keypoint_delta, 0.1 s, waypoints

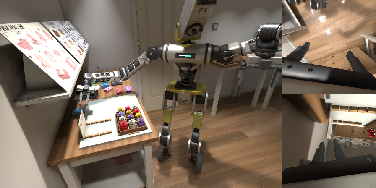R -384 450 783, 6 44 -90, 91 34 23, 26. L 480 294 597, 0 100 0, 92 0 -38, 110. Base. Camera 597, -3 46 89, 100 7 0

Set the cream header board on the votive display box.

R486507500505491496505491496 L499500500 B500500500
